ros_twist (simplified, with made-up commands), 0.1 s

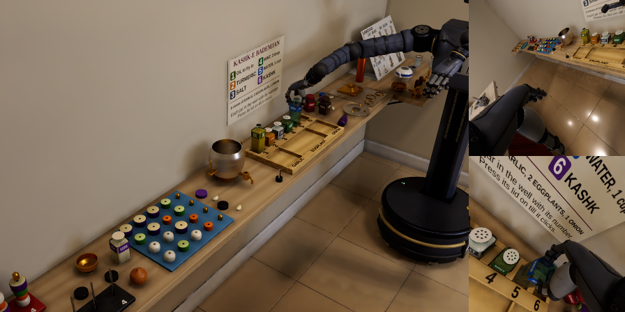R 582 -583 138, -9 -1 -100, 2 -100 1, 45, tips 15 16 124, 24 76 125, 6 76 125, -10 43 56, -22 42 51. L 545 15 367, 0 0 -100, -93 37 0, 96, tips 15 12 123, 21 -106 124, 4 -106 125, -13 -107 122, -28 -104 102. Base. Camera 2465 479 1192, -68 -51 -53, -61 79 1

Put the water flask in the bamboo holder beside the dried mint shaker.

right_twist: {linear: {x: 0.000, y: 0.000, z: 0.000}, angular: {x: 0.00, y: 0.00, z: 0.00}}
right_gripper: {position: 0.047}
right_thumb: {thumb_x: 0.000, thumb_y: -0.014, thumb_z: 0.000}
right_index: {index_x: 0.001, index_y: 0.013, index_z: 0.000}
right_middle: {middle_x: -0.002, middle_y: 0.013, middle_z: 0.001}
right_ring: {ring_x: 0.000, ring_y: 0.000, ring_z: 0.000}
right_little: {little_x: 0.000, little_y: 0.000, little_z: 0.000}
left_twist: {linear: {x: 0.000, y: 0.000, z: 0.000}, angular: {x: 0.00, y: 0.00, z: 0.00}}
left_gripper: {position: 0.096}
left_thumb: {thumb_x: 0.000, thumb_y: 0.000, thumb_z: 0.000}
left_index: {index_x: 0.000, index_y: 0.000, index_z: 0.000}
left_middle: {middle_x: 0.000, middle_y: 0.000, middle_z: 0.000}
left_ring: {ring_x: 0.000, ring_y: 0.000, ring_z: 0.000}
left_little: {little_x: 0.000, little_y: 0.000, little_z: 0.000}
cmd_vel: {linear: {x: 0.000, y: 0.000}, angular: {z: 0.00}}
